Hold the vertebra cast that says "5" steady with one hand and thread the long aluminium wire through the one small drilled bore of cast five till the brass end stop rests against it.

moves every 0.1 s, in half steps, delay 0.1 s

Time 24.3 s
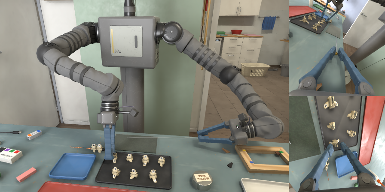C522 R467612391499594466498466406026e398529453 L555607415406528517509472596008e607561482

hold
hold
hold
hold
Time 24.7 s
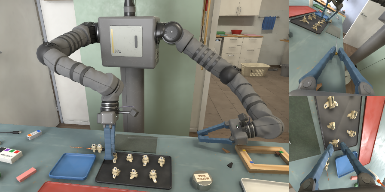C522 R467612391499594466498466406026e398529453 L555607415406528517509472596008e607561482

hold
hold
hold
hold
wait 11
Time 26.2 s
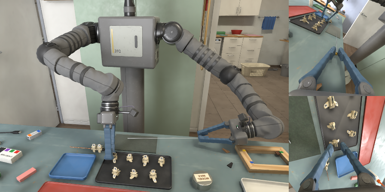C522 R467612391499594466498466406026e398529453 L555607415406528517509472596008e607561482

R500500500500500500482
hold
hold
hold
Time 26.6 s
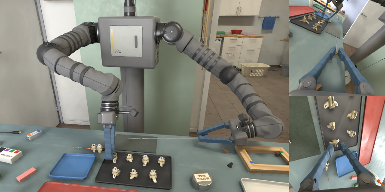C522 R467612391499594466498466406010e398529453 L555607415406528517509472596008e607561482

hold
hold
hold
hold
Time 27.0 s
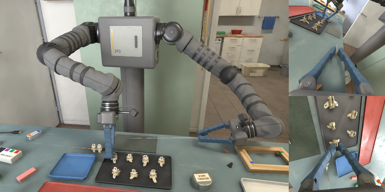C522 R467612391499594466498466406009e398529453 L555607415406528517509472596008e607561482

hold
R499494502
R499486504
R500476514
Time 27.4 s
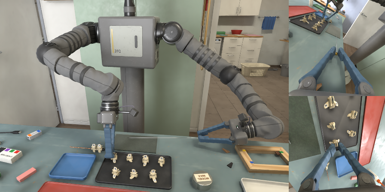C522 R467611391499594466498466406009e397529453 L555607415406528517509472596008e607561482

R500470529500502500500
R499474555500504500500
R499484579
R498498598502506501500
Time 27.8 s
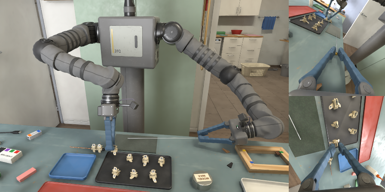C522 R467607400499594465496465406009e393525454 L555607415406528517509472596008e607561482

R498504605502506501500
R498512601502506501500
R498518588500506500500
R499524568e491520506
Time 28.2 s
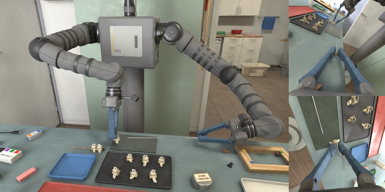C522 R467608416498594465494465406009e390524454 L555607415406528517509472596008e607561482

R500524546
R499522526502502501500
R499516512e506498499
Re505492496
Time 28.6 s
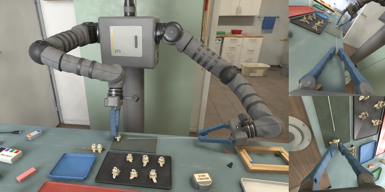C522 R467612424497594465492465407009e389528455 L555607415406528517509472596008e607561482

hold
hold
hold
hold
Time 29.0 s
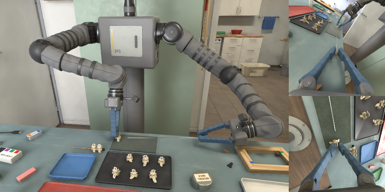C522 R467613424497594466492465407009e390527455 L555607415406528517509472596008e607561482

hold
hold
hold
hold
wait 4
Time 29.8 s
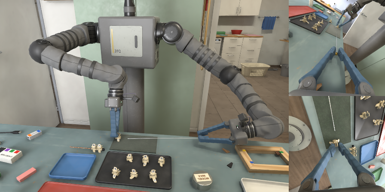C522 R467613424497594466492465406009e390527455 L555607415406528517509472596008e607561482

hold
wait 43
L497500501
L496500502
L489502505
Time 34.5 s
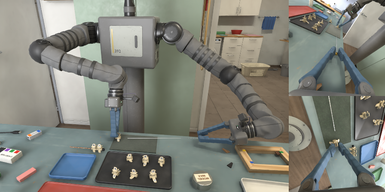C522 R467613424497594466492465406009e390527455 L554607415406528517509472596008e607561482

L485504504e496512509
L478506507
L477504509
L477504509
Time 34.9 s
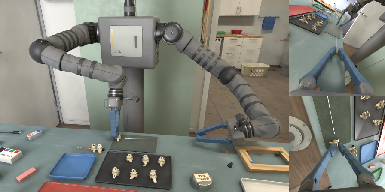C522 R467613424497594466492465406009e390527455 L552608416406529517509472596008e607562484

L481504506
L485504504
L491504503
hold
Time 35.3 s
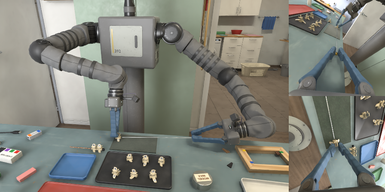C522 R467613424497594466492465406009e390527455 L548609417406529517509472596008e606564485

hold
hold
hold
hold
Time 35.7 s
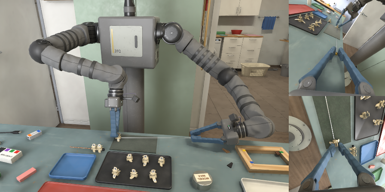C522 R467613424497594466492465407009e390527455 L548609418406528517509472596008e606564486

hold
hold
hold
hold
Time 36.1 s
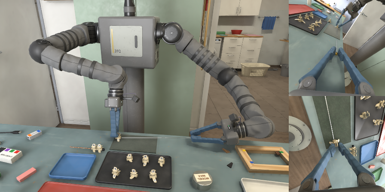C522 R467613424497594466492465407009e390527455 L548609418406528517509472596008e606564486

hold
hold
hold
hold
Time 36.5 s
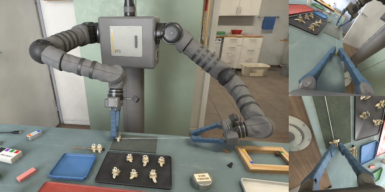C522 R467613424497594466492465407009e390527455 L548609418406528517509472596008e606564486

hold
hold
hold
L497498501
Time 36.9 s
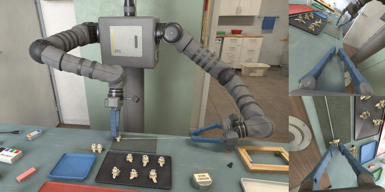C522 R467613424497594466492465407009e390527455 L548609417406528517509472596008e606564486

L494496501
L491496503
L489498502
L487500501
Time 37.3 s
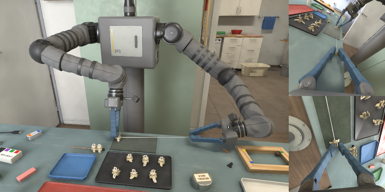C522 R467613424497594466492465407009e390527455 L547608418406529517509472596008e607564486

L487500501
L490500500
hold
hold
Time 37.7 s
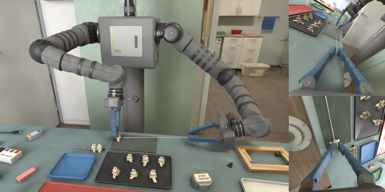C522 R467613424497594466492465407009e390527455 L545608418406529517509472596008e606565486

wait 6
L496500502
L489502502
L474502502
L459502503497500501500
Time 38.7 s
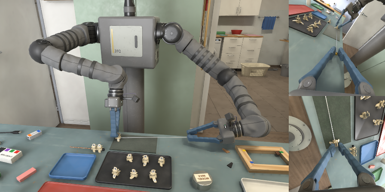C522 R467613424497594466492465407009e390527455 L543608418406529517509472596008e606565487

L438502506493500500500
L418504506488500499500
L401504507484500499500e473540518
L391504507482500498500e466546518
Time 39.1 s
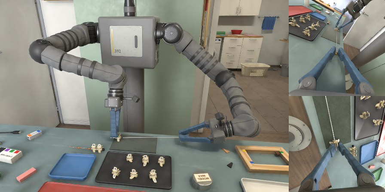C522 R467613424497594466492465406009e390527455 L534609419406529517509476597008e604569488

L387504509481500499500
L384502510481500499500
L386504511481500499500
L384506510481498499500
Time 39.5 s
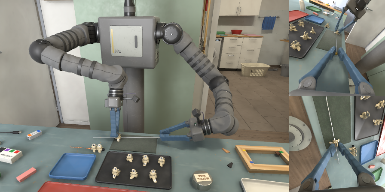C522 R467613424497594466492466406009e390527455 L514610420406532514510486599008e598577491

L384508510484498499500
L385508508486498500500e444544500
L392506508488500499500e442540496
L401506507
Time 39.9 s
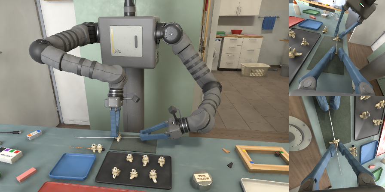C522 R467613424497594466492465406009e390526455 L490611422406534510509498600008e586586491

L418506506
L438504506498498499500
L462502503
L476502503
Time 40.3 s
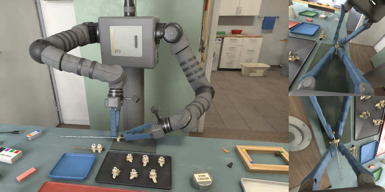C522 R467613424497594466492465406009e390526455 L477612423407535509509500600008e580589489

hold
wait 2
L500500500500500500505
hold
hold
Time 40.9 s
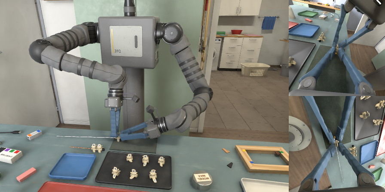C522 R467613424497594466492465407009e390527455 L474612424407535508509500600008e579590489

hold
hold
L508500498
L516500499501500503487
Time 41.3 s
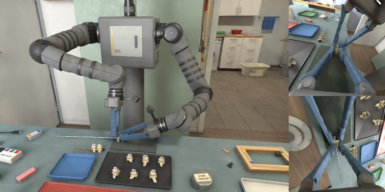C522 R467613424497594466492465407009e390527455 L474612424407535508509500600013e579590489

L516500499
hold
hold
hold
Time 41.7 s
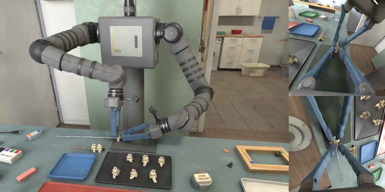C522 R467613424497594466492465407009e390527455 L476612423406534508509500600011e580589490

hold
hold
hold
hold
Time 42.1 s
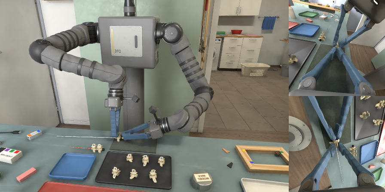C522 R467613424497594466492465407009e390527455 L476612423406534508509500600000e580589490

L494500501
L490502500
L487500501
L487500501
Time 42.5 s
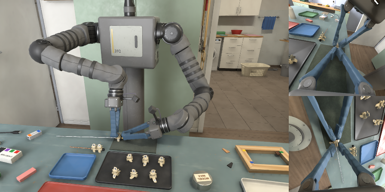C522 R467613424497594466492465407009e390527455 L475612423406534508509500600000e580590489

L486500503
L486500503
L502500501
hold
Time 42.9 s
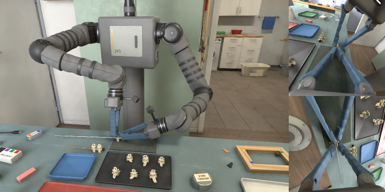C522 R466613424496594466492466407009e389526455 L473612423406534508509500600000e579590489

hold
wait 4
R500500500500500500515 L500500500500500500510
hold
hold
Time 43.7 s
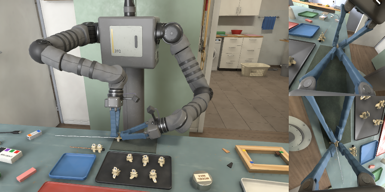C522 R467613424497594466492465407009e390526455 L474612424406534508509500600000e579590489

hold
hold
hold
hold
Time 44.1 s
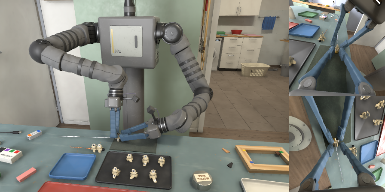C522 R467613424497594466492465407024e390526455 L474612424406534508509500600016e579590489

R498496499 L503498499
R497490501 L508496498
R492478502 L518492498499500497500
R486468503500500500516 L528488498499500494524
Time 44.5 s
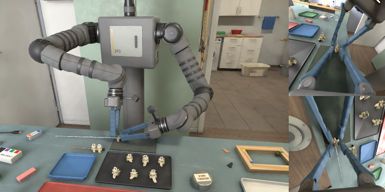C522 R466612424497594466492465406024e389526455 L475612423406534508509500600016e579590489

R474456506502500501500 L538480497499500484500
R462448510503500499500 L546472497499500477500
R448444515506500499500 L552462495497500469500
R440444517506500499500 L557460495498500464500
